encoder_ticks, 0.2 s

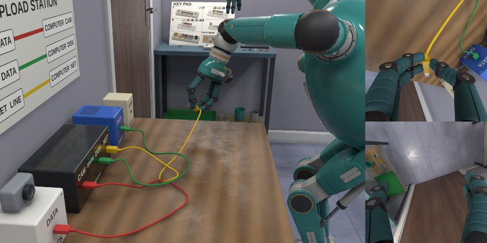R joints 155 83 -105 82 -64 103 119, 527 -341 300, 0 0 -100, 0 100 0, 126, tips 0 -75 146, 12 74 147, -12 74 147. L joints 140 121 -113 137 72 -78 -81, 411 435 96, 32 25 -91, 53 75 39, 6, tips 0 13 145, 12 -10 146, -12 -11 146. Torso joints 346. Base. Camera 38 1422 474, 36 -85 -38, -92 -39 1
3812,2988,857,2980,1323,3226,3405,126,0,-75,146,12,74,147,-12,74,147,3637,3429,763,3608,2866,1158,1127,6,0,13,145,12,-10,146,-12,-11,146,346,0,0,2048

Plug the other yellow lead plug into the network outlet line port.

3812,2989,856,2980,1323,3225,3405,126,0,-75,146,12,74,147,-12,74,147,3603,3257,761,3611,2778,1029,1450,0,0,-7,135,12,6,139,-12,5,139,346,0,0,2048
